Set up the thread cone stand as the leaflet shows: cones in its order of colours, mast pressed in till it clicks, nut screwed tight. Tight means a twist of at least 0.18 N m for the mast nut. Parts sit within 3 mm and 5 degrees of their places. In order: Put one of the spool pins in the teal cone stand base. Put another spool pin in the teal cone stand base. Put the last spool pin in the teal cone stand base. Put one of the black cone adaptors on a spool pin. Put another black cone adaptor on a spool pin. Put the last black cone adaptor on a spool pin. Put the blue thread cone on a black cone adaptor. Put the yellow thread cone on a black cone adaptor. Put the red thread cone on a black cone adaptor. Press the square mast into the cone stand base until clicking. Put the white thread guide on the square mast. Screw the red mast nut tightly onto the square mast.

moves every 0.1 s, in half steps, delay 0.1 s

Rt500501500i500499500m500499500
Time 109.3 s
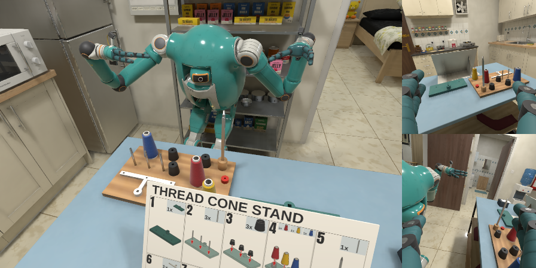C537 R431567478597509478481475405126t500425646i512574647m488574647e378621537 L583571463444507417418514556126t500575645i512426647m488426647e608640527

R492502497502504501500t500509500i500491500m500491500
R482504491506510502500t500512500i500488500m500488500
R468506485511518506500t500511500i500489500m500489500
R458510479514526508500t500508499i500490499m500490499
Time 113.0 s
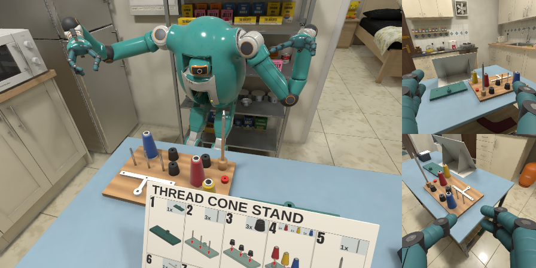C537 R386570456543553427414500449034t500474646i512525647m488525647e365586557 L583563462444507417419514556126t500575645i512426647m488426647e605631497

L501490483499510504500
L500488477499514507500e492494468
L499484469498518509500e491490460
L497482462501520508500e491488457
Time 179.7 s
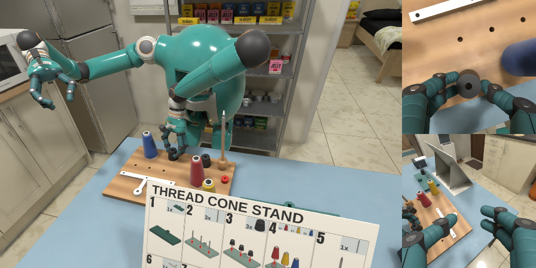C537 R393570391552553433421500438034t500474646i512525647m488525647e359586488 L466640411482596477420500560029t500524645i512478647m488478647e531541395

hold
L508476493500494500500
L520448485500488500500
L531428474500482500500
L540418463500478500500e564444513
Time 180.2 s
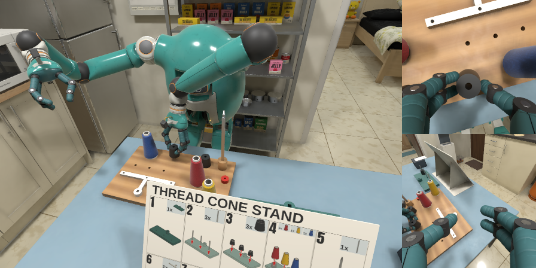C537 R393570391552553433421500438034t500474646i512525647m488525647e359586488 L469632409484596476417500555029t500524645i512478647m488478647e535538396

Re500498500 L545416454500476500500e572446519
L548420446500474500500e575458518
L553430437501474498500e573472517
L556436432501474498500t500493498i500506498e576474520
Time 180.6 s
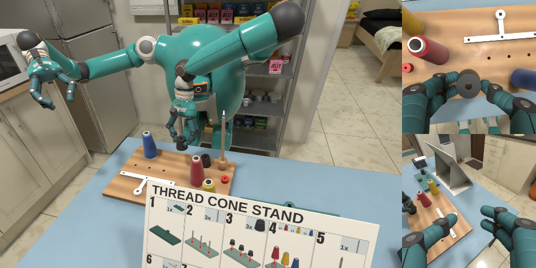C537 R393570391552553433421500438034t500474646i512525647m488525647e359586488 L481613396489596473407499537029t500524645i512478647m488478647e554526400

L562446429500474500500
L567456425500474500500
L573468425500474500500t500494499i500504499m500505499
L575478424501476498500t500494498
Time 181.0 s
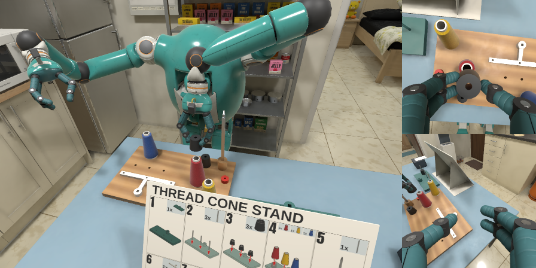C537 R393570391552553433421500438034t500474646i512525647m488525647e359586488 L493603382493596472402499520028t500524645i512478647m488478647e566524403

L578488427500476497500e552506515
L582494429498474499500
L583502431498474499500
L586510433500474500500
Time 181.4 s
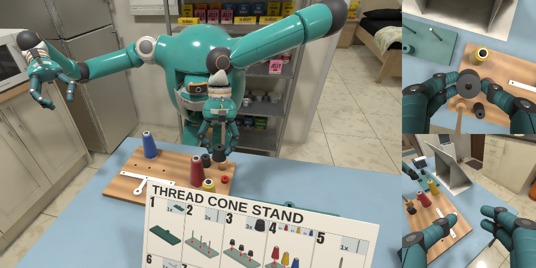C537 R393570391552553433421500438034t500474646i512525647m488525647e359586488 L511601366499596472400499502029t500524645i512478647m488478647e579526406

L588516434500474500500
L588520437498474499500e533516511
L587524442498476499500e525516507
L586530446498476499500e523518506
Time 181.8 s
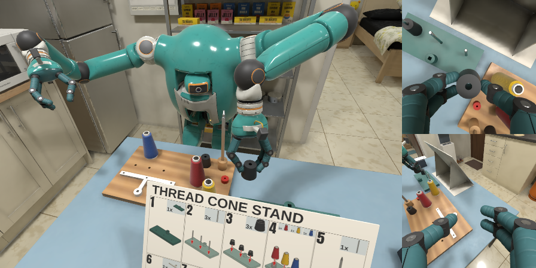C537 R393570391552553433421500438034t500474646i512525647m488525647e359586488 L532606351505596472402499480029t500524645i512478647m488478647e589532409

L585536448498476499500
L578540450500476500500
L562534460500480500500
L544528471498486499500
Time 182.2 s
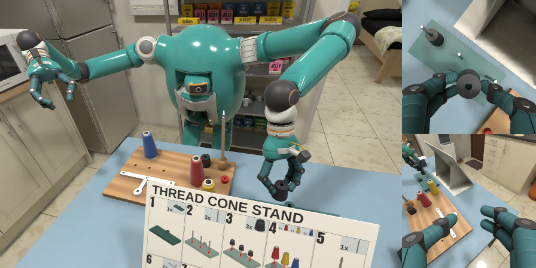C537 R393570391552553433421500439034t500474646i512525647m488525647e359586488 L549614340509596474407499464029t500524645i512478647m488478647e592537409

L522514485
hold
L500500500
hold
L501502498
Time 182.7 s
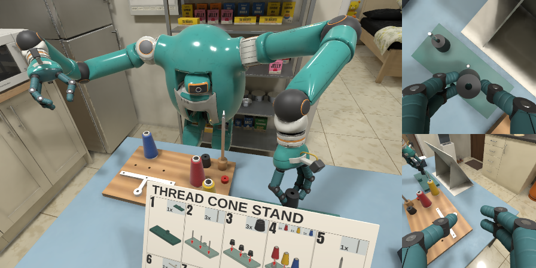C537 R393570391552553433421500438034t500474646i512525647m488525647e359586488 L552616338511596473408499461029t500524645i512478647m488478647e592538408

L506502487503500500500
L511502473504500501500
L512504472504500501500
L510506477503500500500
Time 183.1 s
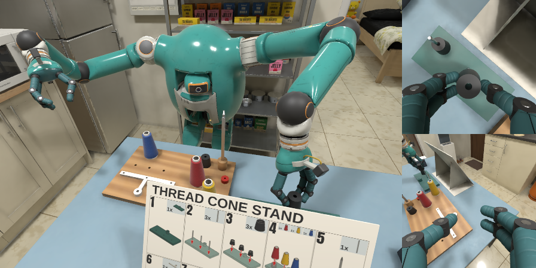C537 R393570391552553433421500439034t500474646i512525647m488525647e359586488 L553616335510596475408500461029t500524645i512478647m488478647e591539407

L507510488
L502512494
L500512500
L500512500
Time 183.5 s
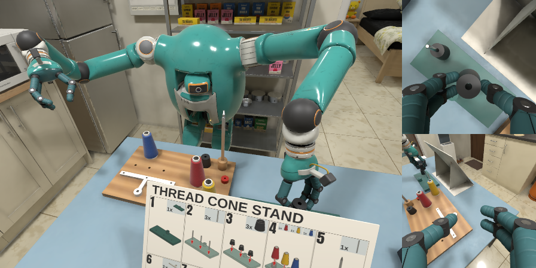C537 R393570391552553433421500438034t500474646i512525647m488525647e359586488 L555618332510597476408501461029t500524645i512478647m488478647e589540405

L502508501
hold
hold
hold
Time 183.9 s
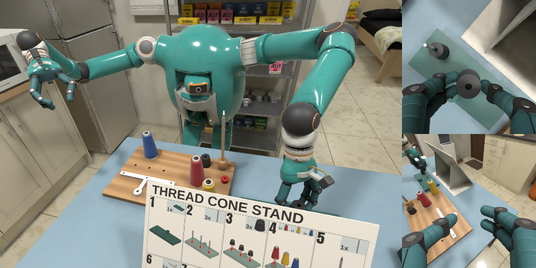C537 R393570391552553433421500438034t500474646i512525647m488525647e359586488 L555620332511597476408501461029t500524645i512478647m488478647e589541405

L498524499
L498550499e489512488
L500566500
L499568502500500500500
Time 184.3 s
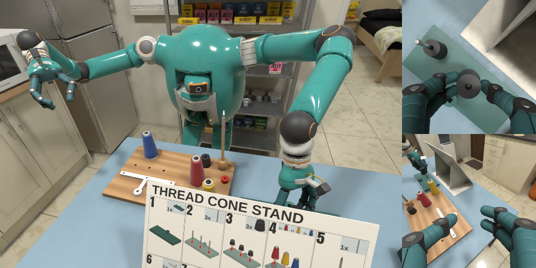C537 R393569391552553433421500438034t500474646i512525647m488525647e359586488 L554628332511597476408501461029t500524645i512478647m488478647e587543403

L500560503
L498542499
L498520499
L500506500
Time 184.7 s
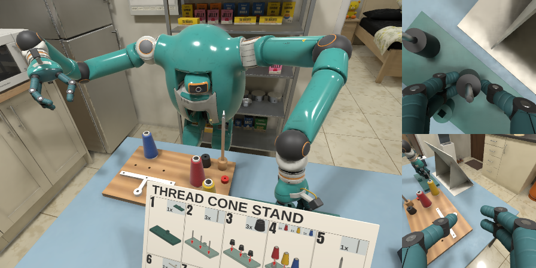C537 R393570391552553433421500438034t500474646i512525647m488525647e359586488 L554638332511597477408501461029t500524645i512478647m488478647e586548401

hold
hold
hold
L502504501
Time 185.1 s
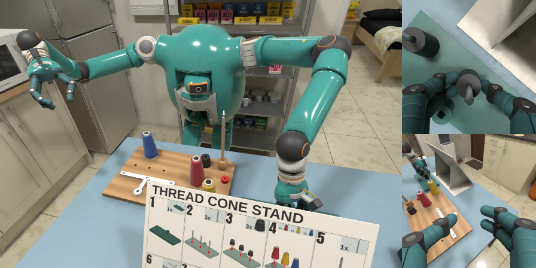C537 R393570391552553433421500438034t500474646i512525647m488525647e359586488 L554638332511597477408501461029t500524645i512478647m488478647e586548401

L502506501
hold
Lt500496499m500504499
Lt500499500i500501500m500501500
Lt500501500i500499500m500499500
Lt500502500i500498500m500498500
L500502500t500503500i500496500m500496500
Lt500504500i500495500m500495500
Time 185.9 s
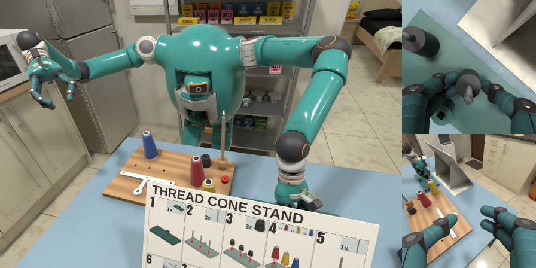C537 R393570391552553433421500438034t500474646i512525647m488525647e359586488 L555639332511597477408501461031t500525645i512477647m488477647e586548401

Lt500506500i500494500m500493500
Lt500504500m500495500
hold
hold
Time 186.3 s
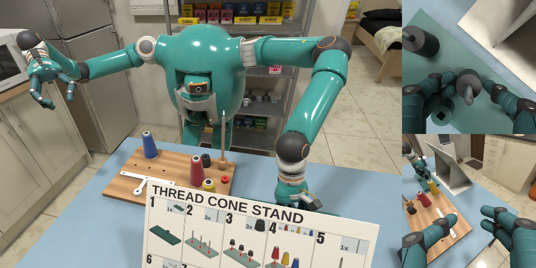C537 R393570391552553433421500438034t500474646i512525647m488525647e359586488 L555639332511597477408501461044t500531646i512470647m488469647e586548401

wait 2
L500476500
L499450502
L495428516
L487420533498500499500
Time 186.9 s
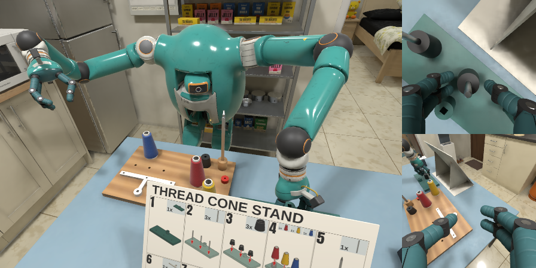C537 R393570391552553433421500438034t500474646i512525647m488525647e359586488 L554634332511597476408501461044t500531646i512470647m488469647e587546402

L481414546496500499500e528456535
L476414555496500499500e525456536
L475418564497500498500e525464536
L471420569497502498500e522468533
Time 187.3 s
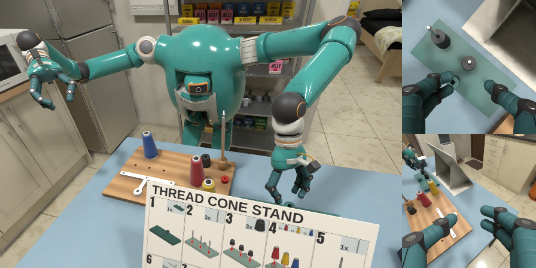C537 R393570391552553433421500438034t500474646i512525647m488525647e359586488 L551616342511596474408500461044t500531646i512470647m488469647e593537409

L468426572497502498500
L466428572496500499500
L462434574497500498500
L459434577497500498500
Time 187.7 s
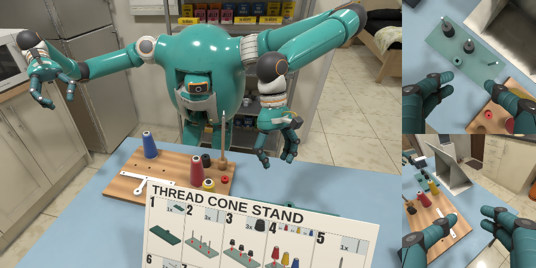C537 R393570391552553433421500438034t500474646i512525647m488525647e359586488 L544599357512594470407500462044t500531646i512470647m488469647e598531416

L455440579497500498500
L452444579497500498500e488466511
L448450581497502498500e475458509
L444454583497500500500e467466499
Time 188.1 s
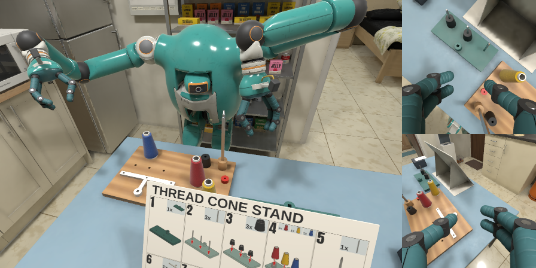C537 R393570391552553433421500438034t500474646i512525647m488525647e359586488 L534584377514593466407500463044t500531646i512470647m488469647e595523420

L438462581497500500500e456470488
L432474579497500498500e440462486
L423490574497502498500e421456483
L417506566497502498500e408470471
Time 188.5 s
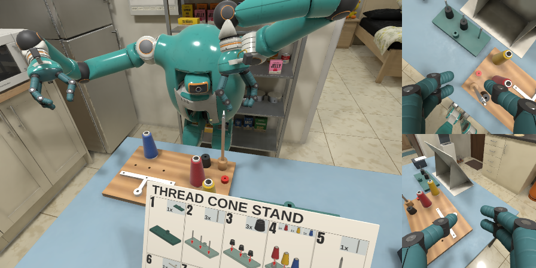C537 R393570391552553433421500438034t500474646i512525647m488525647e359586488 L520577394515591462407500463044t500531646i512470647m488469647e583514417

L416530551497500500500
L420558533497500500500
L432576512496502499500
L450590496496502499500
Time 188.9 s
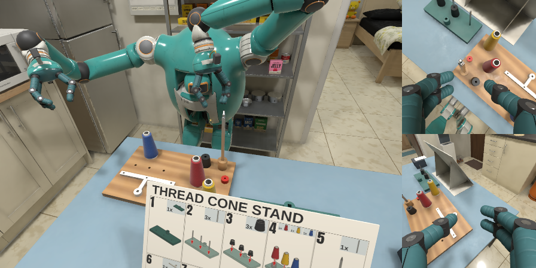C537 R393570391552553433421500439034t500474646i512525647m488525647e359586488 L502585404516590459407500464044t500531646i512470647m488469647e560513410

L471598485496502499500e435536466
L487596482e451542469
L501580486497500500500e470540474
L507556491497500500500e485526483
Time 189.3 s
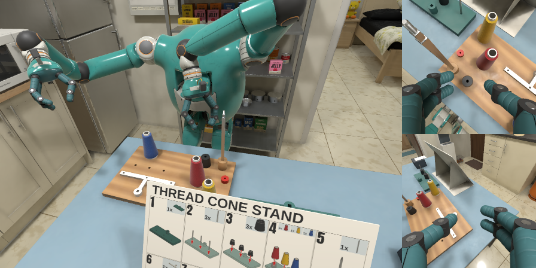C537 R393570391552553433421500439034t500474646i512525647m488525647e359586488 L497604401517588457407501464045t500531646i512470647m488469647e550519404

L507530498
L503508500
hold
hold
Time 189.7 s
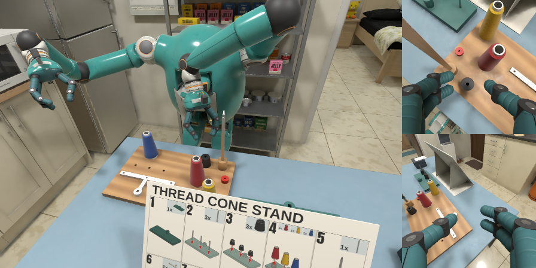C537 R393570391552553433421500438034t500474646i512525647m488525647e359586488 L498611400517588456407500464045t500531646i512470647m488469647e548523401

L500522500
L500544500
L500558500
L498562499
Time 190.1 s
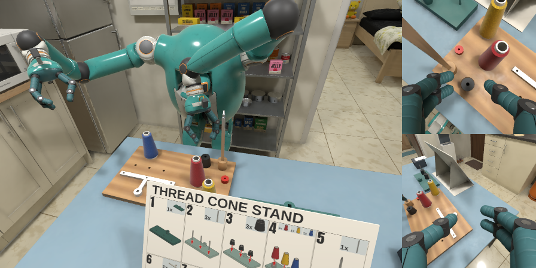C537 R393570391552553433421500439034t500474646i512525647m488525647e359586488 L498618400517588456407500464045t500531646i512470647m488469647e545528399

L499564502
L499564502e470540486
L500556500497502500500
L500546500
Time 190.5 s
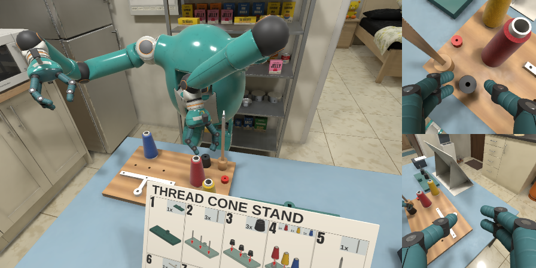C537 R393570391552553433421500439034t500474646i512525647m488525647e359586488 L498630400517588456407500464045t500531646i512470647m488469647e540535396

L502540501
L500534500
L500520500
hold
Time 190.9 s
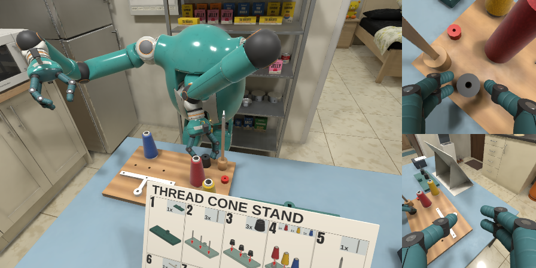C537 R393570391552553433421500438034t500474646i512525647m488525647e359586488 L498639400517587454406500465045t500531646i512470647m488469647e537542394

hold
Lt500496500i500505500m500505500
Lt500495500m500506500
Lt500495500i500505500
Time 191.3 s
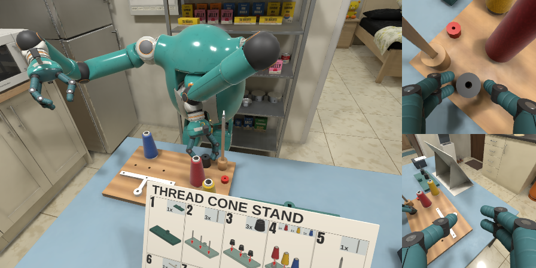C537 R393570391552553433421500438034t500474646i512525647m488525647e359586488 L498640400517587454406500465041t500529646i512472647m488471647e537542394

Lt500495500i500505500m500506500
Lt500495500i500505500m500506500
Lt500498500i500505500m500503500
Lt500500499i500506500m500501499
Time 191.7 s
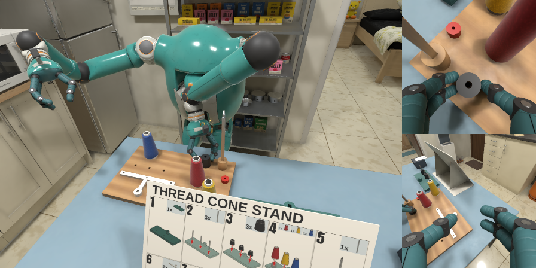C537 R393570391552553433421500438034t500474646i512525647m488525647e359586488 L498640400517587454406500465031t500525646i512477647m488476647e537542394

Lt500496499i500502499m500504499
Lt500492498i500503498m500506498
Lt500489497i500504498m500507498
Lt500492498i500504499m500506499
